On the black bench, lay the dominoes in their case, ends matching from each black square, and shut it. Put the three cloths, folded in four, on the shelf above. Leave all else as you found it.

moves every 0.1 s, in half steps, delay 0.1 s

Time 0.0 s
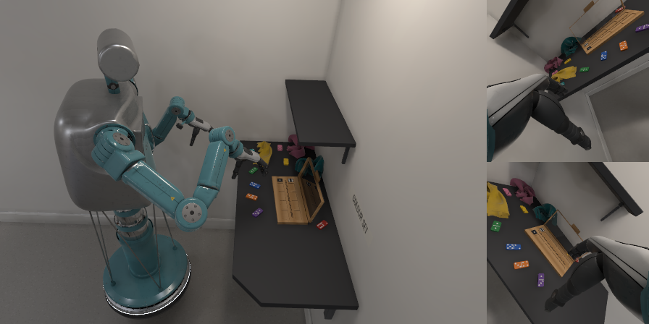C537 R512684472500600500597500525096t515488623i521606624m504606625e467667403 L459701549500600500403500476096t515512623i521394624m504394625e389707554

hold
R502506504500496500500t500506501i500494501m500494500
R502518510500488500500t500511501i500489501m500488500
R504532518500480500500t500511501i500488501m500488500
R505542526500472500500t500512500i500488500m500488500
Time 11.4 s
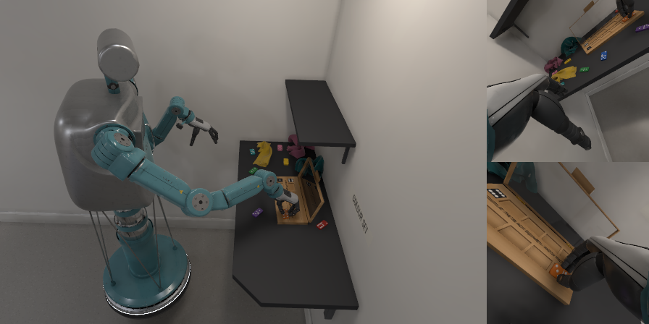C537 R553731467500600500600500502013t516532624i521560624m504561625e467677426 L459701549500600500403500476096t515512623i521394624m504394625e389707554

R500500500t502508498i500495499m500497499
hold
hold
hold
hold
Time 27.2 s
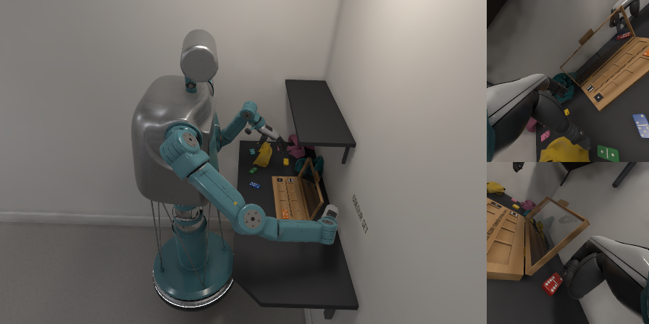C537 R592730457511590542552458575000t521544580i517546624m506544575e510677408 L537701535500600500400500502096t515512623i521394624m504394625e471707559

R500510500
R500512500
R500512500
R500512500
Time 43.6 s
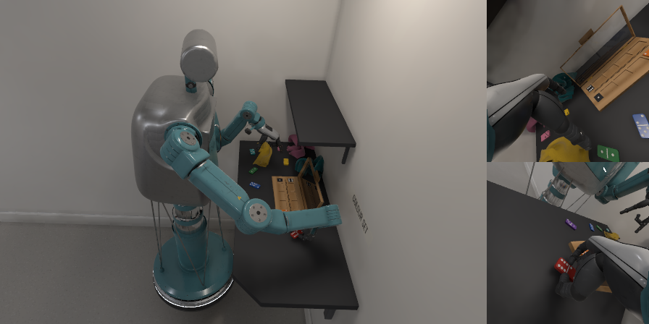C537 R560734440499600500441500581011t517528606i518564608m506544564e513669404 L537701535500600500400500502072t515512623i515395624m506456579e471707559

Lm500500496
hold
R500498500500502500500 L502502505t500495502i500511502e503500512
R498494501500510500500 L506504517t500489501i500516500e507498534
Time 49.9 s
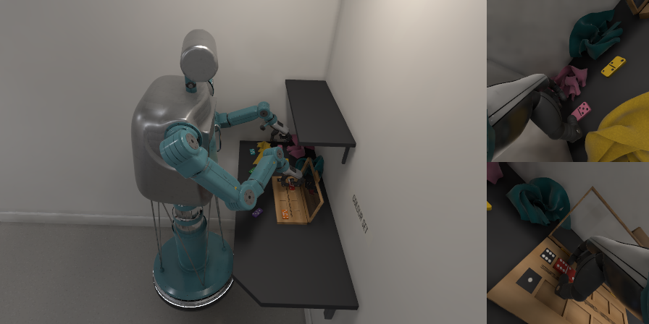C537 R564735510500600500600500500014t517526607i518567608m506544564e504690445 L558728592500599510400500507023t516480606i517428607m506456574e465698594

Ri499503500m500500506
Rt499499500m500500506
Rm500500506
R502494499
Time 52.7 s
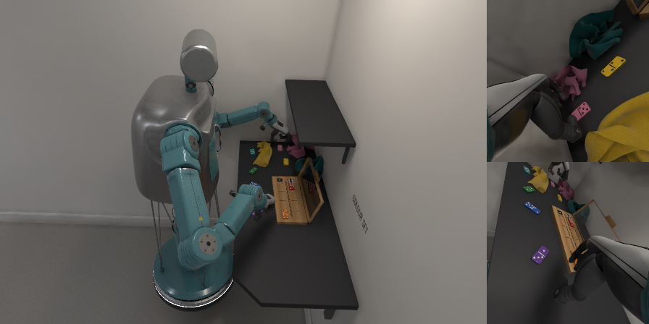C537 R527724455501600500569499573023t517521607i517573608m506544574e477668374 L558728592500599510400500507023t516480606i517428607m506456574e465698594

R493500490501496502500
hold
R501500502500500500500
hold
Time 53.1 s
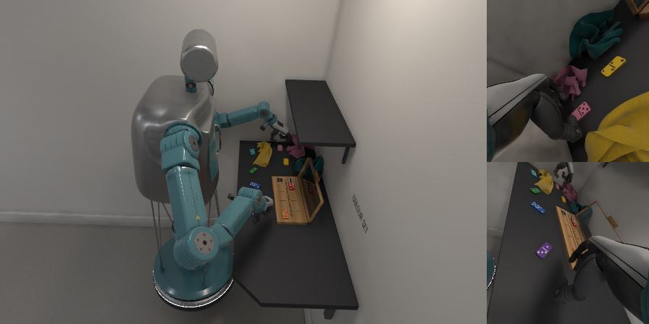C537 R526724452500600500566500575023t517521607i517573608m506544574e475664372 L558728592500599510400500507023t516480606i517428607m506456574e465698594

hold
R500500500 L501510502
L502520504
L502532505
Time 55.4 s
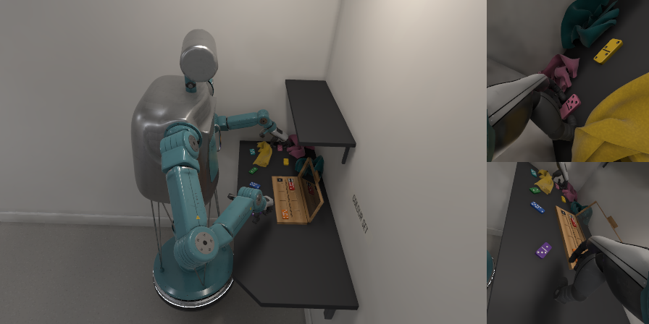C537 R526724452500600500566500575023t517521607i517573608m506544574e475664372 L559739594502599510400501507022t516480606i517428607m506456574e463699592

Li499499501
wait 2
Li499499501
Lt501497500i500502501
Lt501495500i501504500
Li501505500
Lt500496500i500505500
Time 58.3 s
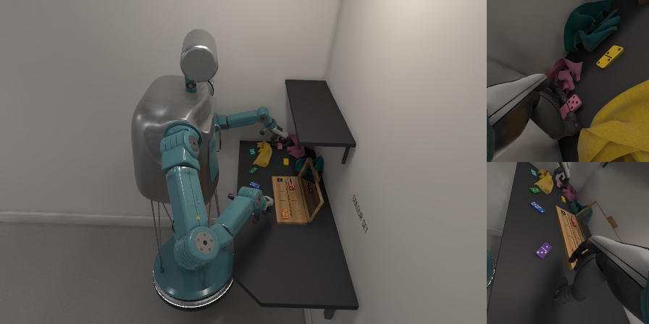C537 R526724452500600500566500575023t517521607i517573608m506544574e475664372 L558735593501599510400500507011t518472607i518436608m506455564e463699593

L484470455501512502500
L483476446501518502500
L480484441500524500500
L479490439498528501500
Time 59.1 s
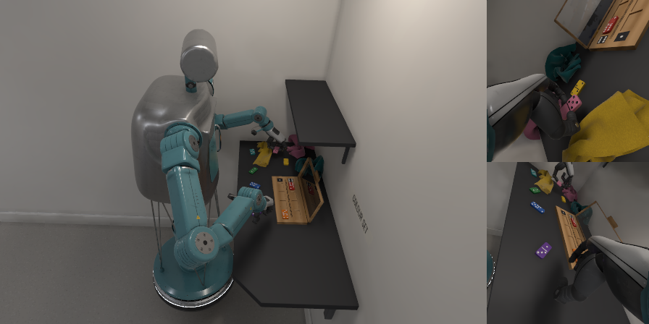C537 R526724452500600500566500575023t517521607i517573608m506544574e475664372 L551727570504599510407500536011t518472607i518436608m506455564e460699593

L476498436498528501500
L478496435500528500500e503504492
L478496435500528500500e506506489
L478496435500528500500e508504490
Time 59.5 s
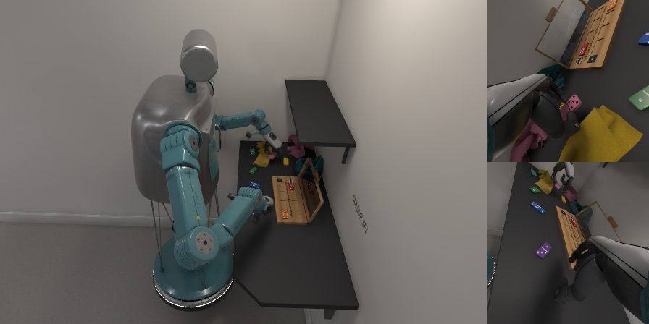C537 R526724452500600500566500575023t517521607i517573608m506544574e475664372 L545726557506599509416500555011t518472607i518436608m506455564e460699592

L476498436498530501500e509504491
L474500437498530501500
L474504437500530500500
L475504439500530500500
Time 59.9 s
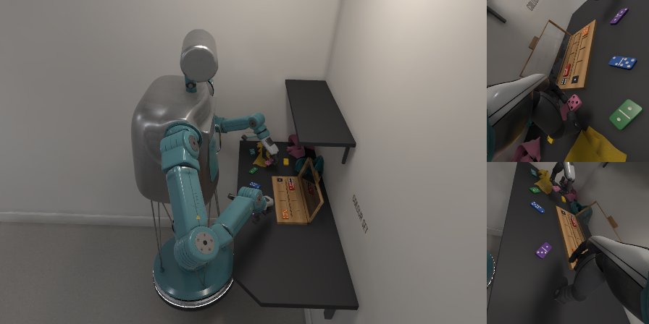C537 R526724452500600500566500575023t517521607i517573608m506544574e475664372 L540726543507599508430500572011t518472607i518436608m506455564e462700590

L475506439498530501500
L472508438498530501500
L472508438500530500500
L473508440500530500500
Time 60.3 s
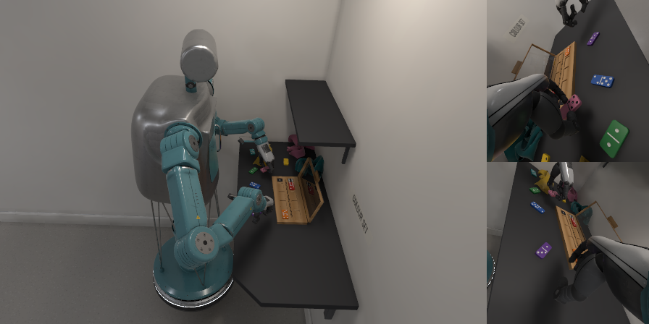C537 R526724452500600500566500575023t517521607i517573608m506544574e475664372 L535727529509599506448500585011t518472607i518436608m506455564e465701588

L473508440500530500500
L473510440498530501500
L472508438498530501500
L472508438500532500500e518508468
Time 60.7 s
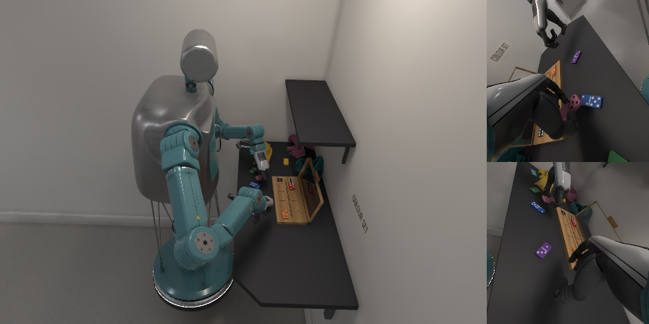C537 R526724452500600500566500575023t517521607i517573608m506544574e475664372 L529729516510599504468500595011t518472607i518436608m506455564e469702584

L473508440500532500500
L473510440500530500500
L474512442498528501500
L478520446499524503500
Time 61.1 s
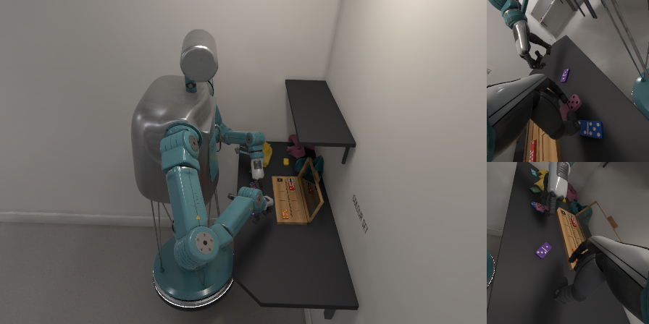C537 R526724452500600500566500575023t517521607i517573608m506544574e475664372 L523731503511599501491499600011t518472607i518436608m506455564e473704577

L483526453500520500500
L490530467
L496528482
L499518494
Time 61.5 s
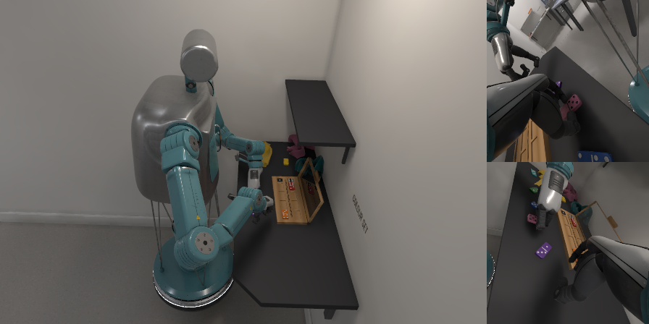C537 R526724452500600500566500575023t517521607i517573608m506544574e475664372 L519736493511599500505500600011t518472607i518436608m506455564e476704571

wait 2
L500500500
hold
L500502500
L500504500500502500500
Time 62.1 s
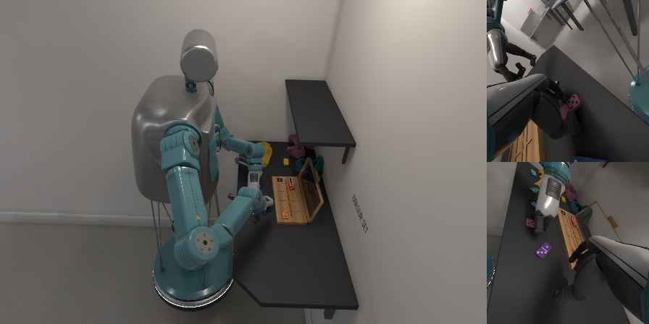C537 R526724452500600500566500575023t517521607i517573608m506544574e475664372 L519739492511599500505500600011t518472607i518436608m506455564e475705571

L500504500
L500504500
L500504500499500503500
L500500500500500500500
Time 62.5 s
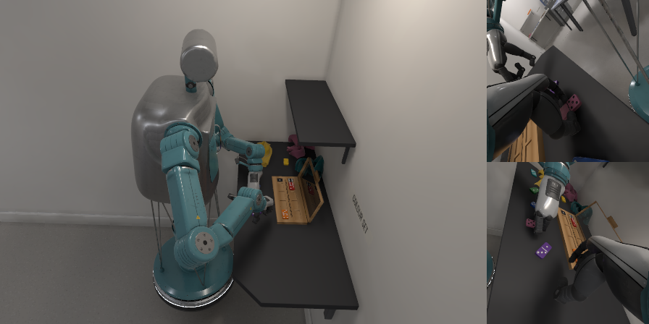C537 R526724452500600500566500575023t517521607i517573608m506544574e475664372 L519739492511599499506500600011t518472607i518436608m506455564e475705571

hold
hold
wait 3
Lt500498499i501504499
Lt500499500i500501500
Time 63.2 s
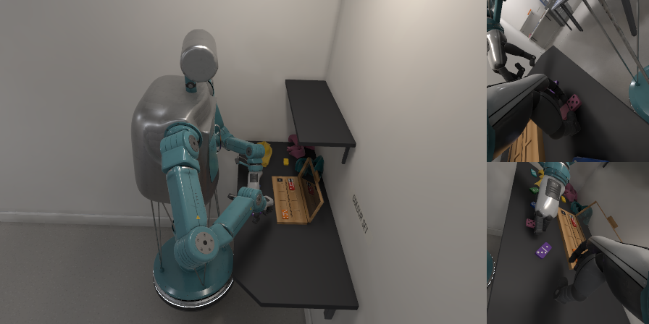C537 R526724452500600500566500575023t517521607i517573608m506544574e475664372 L519739492511599499506500600011t518472607i518436608m506455564e475705571

Lt500501500i500499500
Lt500502500i500498500
Lt500503500i500498500
Lt500503500i500497500
Lt499504500i499496500
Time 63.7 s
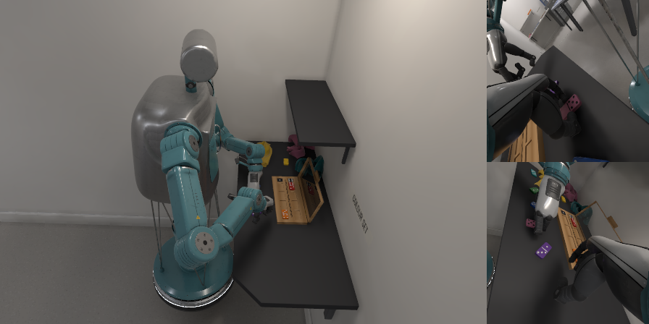C537 R526724452500600500566500575023t517521607i517573608m506544574e475664372 L519739492511599499506500600014t518474607i518434608m506455564e475705571

Lt499502500i499495500
hold
hold
L500498500
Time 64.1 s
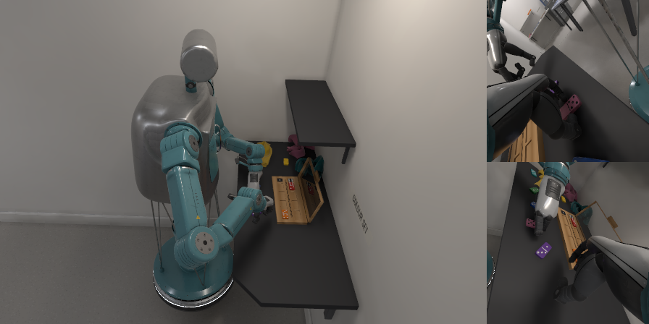C537 R526724452500600500566500575023t517521607i517573608m506544574e475664372 L519739492511599499506500600019t517477607i517430607m506455564e475705571

L500486500
L502474504501498502500m500501502
L506476513499492503500i500501500m500501505
L510484522500484504500m500501507
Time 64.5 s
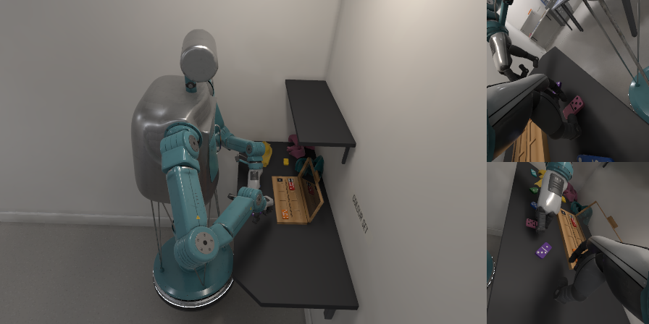C537 R526724452500600500566500575023t517521607i517573608m506544574e475664372 L519735492510599499505500600019t517477607i517429608m506456565e476704571

L514486535501476506500m500500506
L519480546499470507500m500500505
L520478550499468507500t500499499
L520478550499466507500
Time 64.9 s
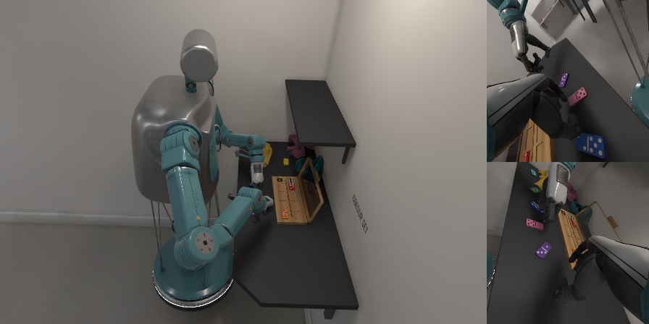C537 R526724452500600500566500575023t517521607i517573608m506544574e475664372 L523732501506600500486501599019t517477607i517430608m506456573e474704574

L523480551499466507500
L525482550499466507500t500503500i500497500
L527484551500466504500
L530492552499466503500e483500510
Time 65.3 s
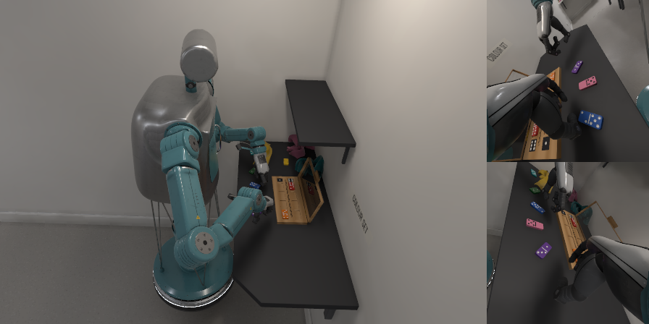C537 R526724452500600500566500575023t517521607i517573608m506544574e475664372 L527727511500600500461500592020t517477606i517429608m506456574e471703579

L534496551501466502500e484500507
R499500503500498500500 L536500552501466502500e487500506
R497502512500492500500 L539500553500466500500
R496502526500486500500 L538502551500466500500
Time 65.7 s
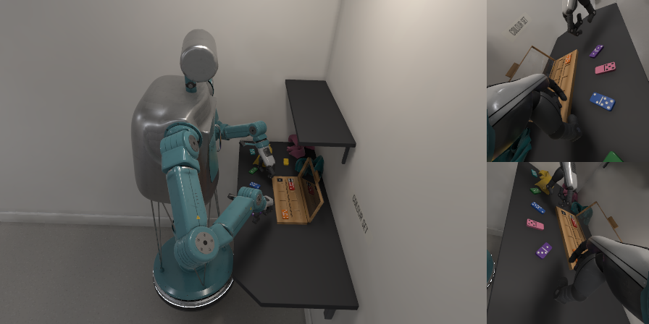C537 R526724453500600500565500576023t517521607i517573608m506544574e475664372 L535727523499600499439500579022t517479606i517427608m506456574e468703581

R493504538500478500500 L536502552502466499500
R491506548500470500500 L537502553502466499500
R489506553500468500500 L539500553502466499500
R490504555500468500500 L539500553500466500500
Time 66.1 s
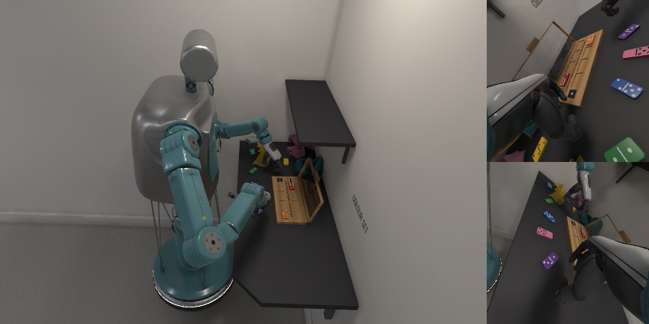C537 R524725462501600500551500586023t517521607i517573608m506544574e480668376 L543727534499600500421500562022t517479606i517427608m506456574e466703582

R490504555500468500500 L538500551499466498500
R490504555500468500500 L538500551501466497500
R489506553500468500500 L538502551502466499500
R489506553501468502500 L537502553500466500500
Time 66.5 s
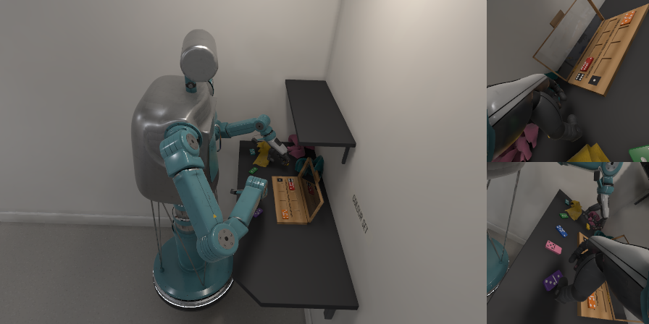C537 R522726474501600500529500596023t517521607i517573608m506544574e488673383 L551727545500600499408500540022t517479606i517427608m506456574e467703582

R491508552501470502500 L536502552500466500500
R491510552500472500500 L537504549500468500500
R491518552500478500500 L536510547502472499500
R493522549500488500500 L532518543502478499500
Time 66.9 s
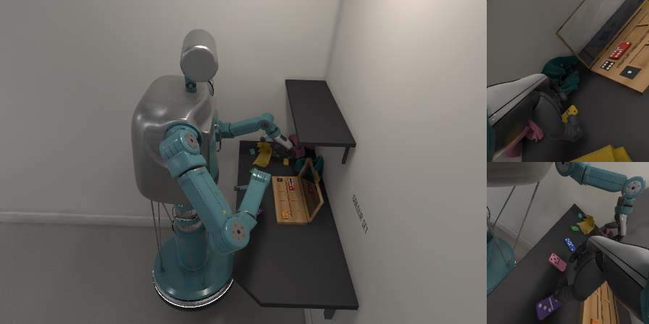C537 R520728485500600500507500600023t517521607i517573608m506544574e496677392 L559728556500600499401500516022t517479606i517427608m506456574e470703580

R493524538 L524524529500488500500
R496520526500498500500 L515524515
R499512513 L507516506
hold
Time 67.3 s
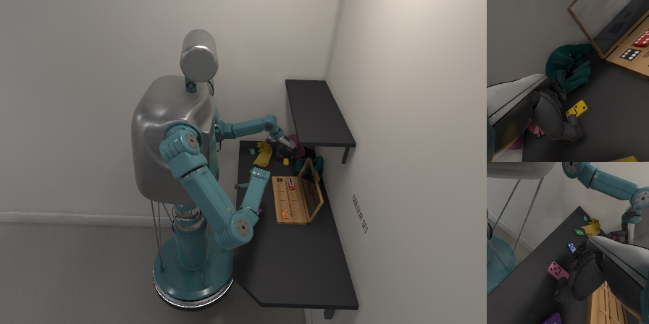C537 R519733492500600500503500600023t517521607i517573608m506544574e499682400 L564733562499600499400500508022t517479606i517427608m506456574e472703579

L498500501
hold
hold
R500502500
R497518499500502500500
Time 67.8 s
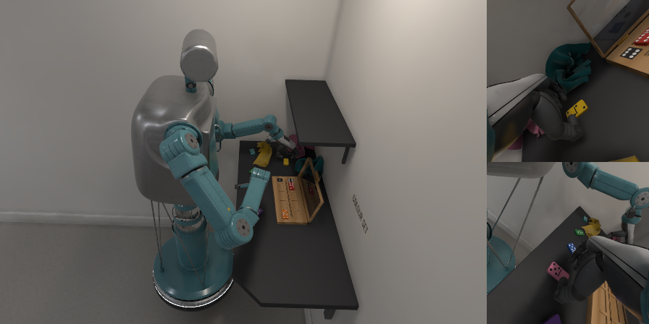C537 R519733493500600500503500600023t517521607i517573608m506544574e499682400 L564733562500600499400500509022t517479606i517427608m506456574e472703579

R496532500500504500500
R498524501
hold
hold
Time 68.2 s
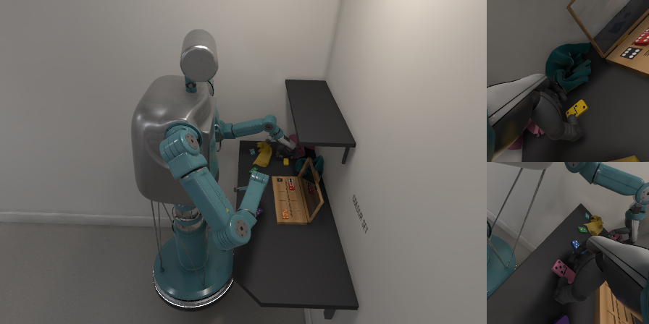C537 R518737493500600500505500600023t517521607i517573608m506544574e497684401 L564733562500600499400500509022t517479606i517427608m506456574e472703579

R500500500
hold
R500504500
R500506500
R500506500
R500506500
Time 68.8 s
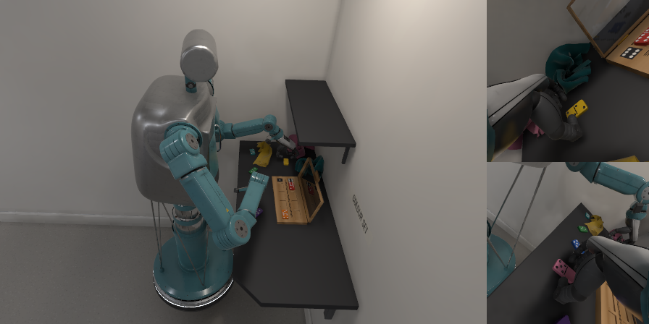C537 R518738493500600500505500600023t517521607i517573608m506544574e497684401 L564733562500600499400500509022t517479606i517427608m506456574e472703579

R500506500
R500506500
R500506500
R500506500500498500500
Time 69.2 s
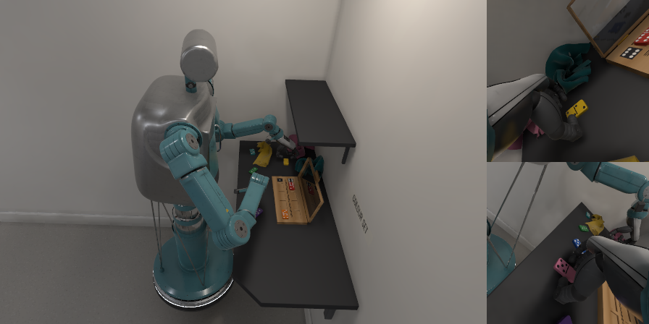C537 R519739493500600500505500600023t517521607i517573608m506544574e497684401 L564733562500600499400500509022t517479606i517427608m506456574e472703579

R499508498
R499500498500500500500
hold
R500500500i499500500
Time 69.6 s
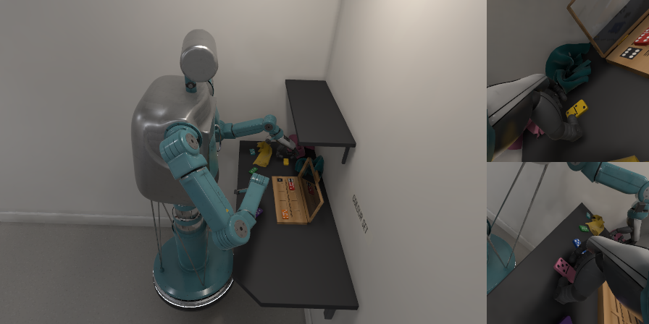C537 R519739493500600500504500600023t517521606i517573607m506544574e497684401 L564733562500600499400500509022t517479606i517427608m506456574e472703579

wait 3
Rt500505500i500495501
Ri501495500
Ri501495500
Ri501495500
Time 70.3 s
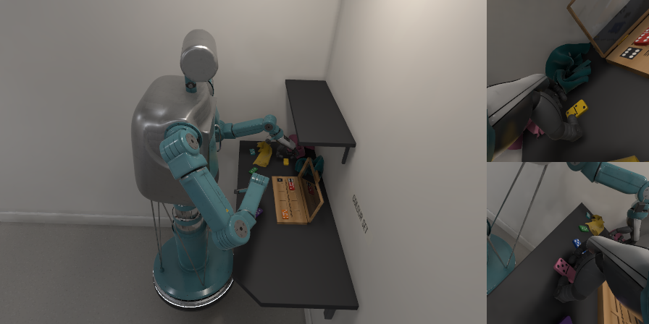C537 R519739493500600500504500600018t517524607i517569608m506544574e497684401 L564733562500600499400500509022t517479606i517427608m506456574e472703579

Rt500502500i500495500
Ri500495500
Rt501503500i501495500
Rt500500499i500499499
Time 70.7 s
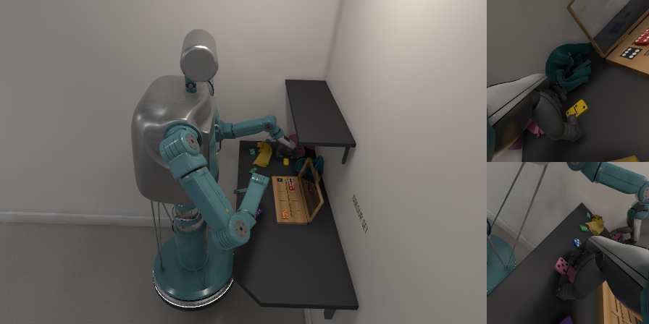C537 R519739493500600500504500600012t517526607i518564608m506544574e497684401 L564733562500600499400500509022t517479606i517427608m506456574e472703579

R499502498t500502498i500498498m500500497
hold
R500502500t501504499i501496499m500500497
Rm500500497
R500504500m500500497
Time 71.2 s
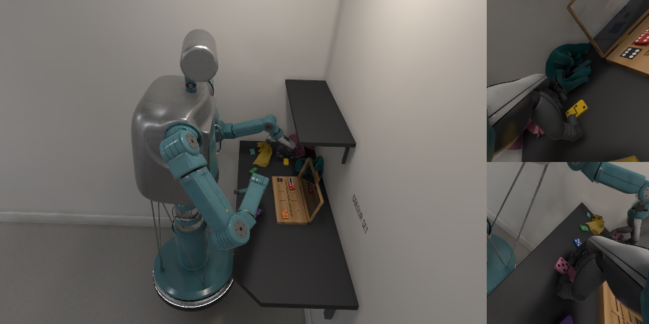C537 R518740492500600500504500600011t517527606i518564607m506544571e496684401 L564733562500600499400500509022t517479606i517427608m506456574e472703579

R500504500m500500497
hold
R500502500t499502499m500500497
hold
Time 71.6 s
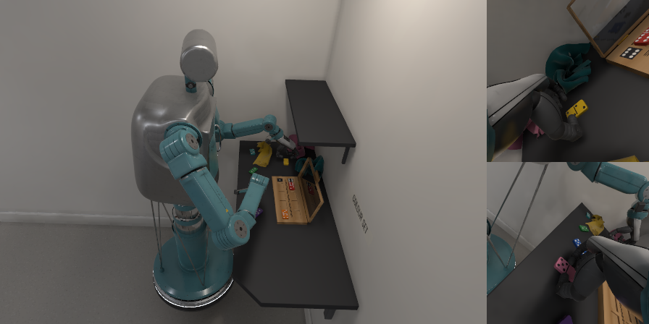C537 R519739493500600500504500600011t518528607i518564608m506544568e496684401 L564733562500600499400500509022t517479606i517427608m506456574e472703579

hold
R500494500m500501498
R500486500
R500482500
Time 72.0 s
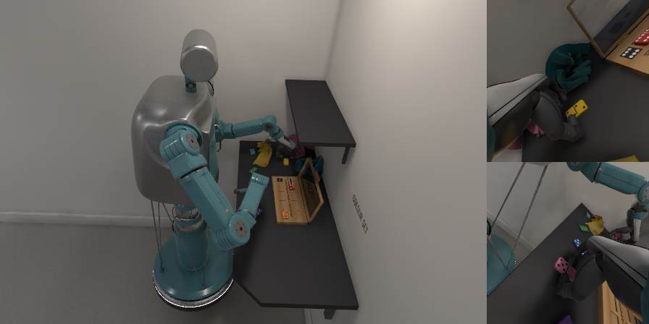C537 R519739493500600500504500600011t517528607i518564608m506544565e497684401 L564733562500600499400500509022t517479606i517427608m506456574e472703579

R502482499
R509480496500506500500
R516480493500514500500
R526476489500524500500
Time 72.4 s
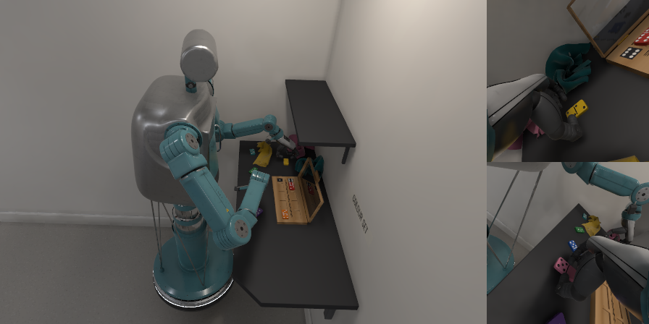C537 R520734492500600500508500600011t517528607i518564608m506545564e497683400 L564733562500600499400500509022t517479606i517427608m506456574e472703579

R534474483500530500500
R538474481500532500500
R538482481500532500500
R536490482500532500500
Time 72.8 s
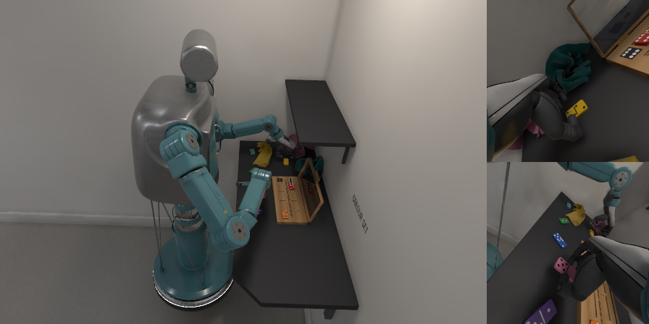C537 R527729488500600500529500596011t517528607i518564608m506545564e496682398 L564733562500600499400500509022t517479606i517427608m506456574e472703579

R533496481500532500500
R532500479500532500500
R532502479500532500500
R531502482500532500500
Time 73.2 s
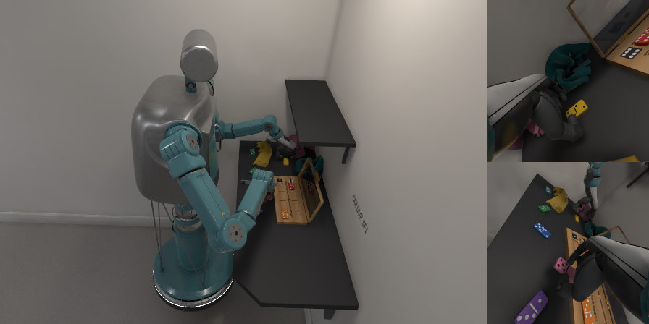C537 R534728484500600500551500586011t517528607i518564608m506545564e494683397 L564733562500600499400500509022t517479606i517427608m506456574e472703579

R533502481500532500500
R533502481500532500500
R533502481499532498500
R532502479497532499500
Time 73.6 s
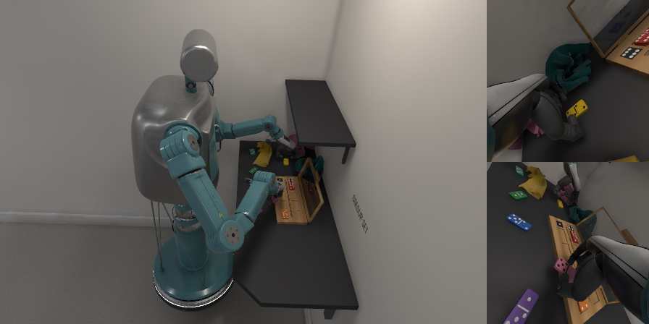C537 R541729480500600501570500571011t517528607i518564608m506545564e492685397 L564733562500600499400500509022t517479606i517427608m506456574e472703579

R531502482500532500500
R531502482500532500500
R532504479500532500500
R533502481499532498500
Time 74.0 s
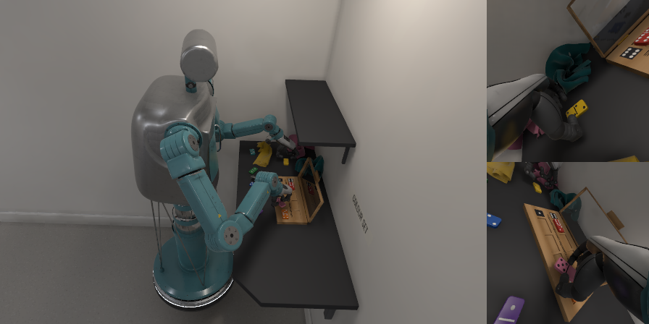C537 R548729476500600500585500553011t517528607i518564608m506545564e491687399 L564733562500600499400500509022t517479606i517427608m506456574e472703579

R531502482499532498500
R533502481500532500500
R533502481500532500500
R533502481500532500500e510504517
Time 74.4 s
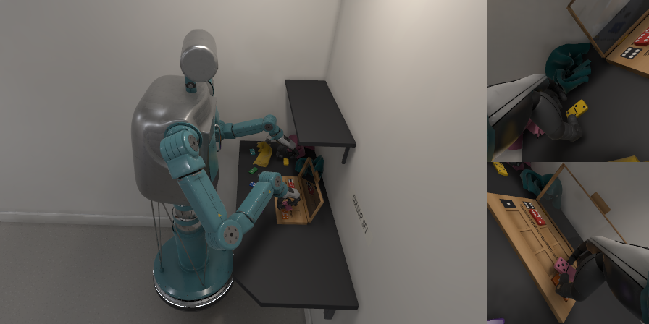C537 R555730472500600501595500531011t517528607i518564608m506545564e491689403 L564733562500600499400500509022t517479606i517427608m506456574e472703579

R531504482500532500500
R531508482497532499500
R528512483497528499500
R519518489500518500500
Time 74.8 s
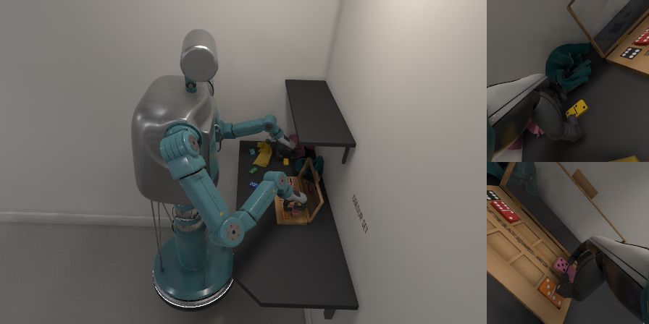C537 R562731468500600500600500507011t517528607i518564608m506545564e493691407 L564733562500600499400500509022t517479606i517427608m506456574e472703579

R511520495
R505514498
hold
hold
